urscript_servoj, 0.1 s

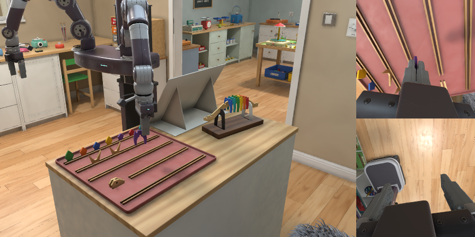R joints 43 23 28 103 0 27 -43, 323 -432 198, 0 0 -100, 0 -100 0, 94. L joints 48 40 32 76 1 31 97, 356 511 128, 1 0 -100, 56 83 0, 6. Torso joints 785. Base. Camera 1178 1270 650, -74 -54 -39, -59 81 0
servoj([0.7509, 0.3948, 0.4897, 1.7947, 0.0006, 0.4637, -0.7515]) # right
rq_move(0) # right
servoj([0.8354, 0.6985, 0.5648, 1.3261, 0.0211, 0.5459, 1.6902]) # left
rq_move(240) # left
set_torso([0.785])
set_base([0.000, 0.000, 0.0000])

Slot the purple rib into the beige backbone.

servoj([0.9358, 0.6259, 0.5934, 1.4003, -0.0001, 0.5240, 1.4509]) # left
rq_move(255) # left
set_base([0.000, 0.000, -0.0002])
